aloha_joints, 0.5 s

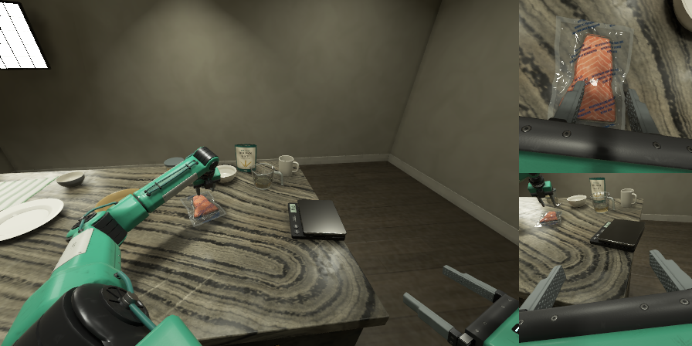R joints 20 20 -15 130 -118 66 -22, 520 -53 205, 46 86 -23, 89 -45 11, 110. L joints 25 68 -11 87 44 -95 -113, 550 712 93, 16 40 -90, 93 -36 0, 53. Torso joints 685. Camera 125 59 589, 68 55 -48, 63 -78 0
[0.439, 1.183, -0.188, 1.527, 0.773, -1.652, -1.976, 0.48, 0.354, 0.356, -0.270, 2.276, -2.053, 1.146, -0.388, 1.00, 0.685]

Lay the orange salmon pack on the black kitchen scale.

[0.331, 1.186, -0.169, 1.487, 0.765, -1.551, -1.940, 1.00, 0.354, 0.356, -0.270, 2.275, -2.053, 1.145, -0.389, 1.00, 0.685]
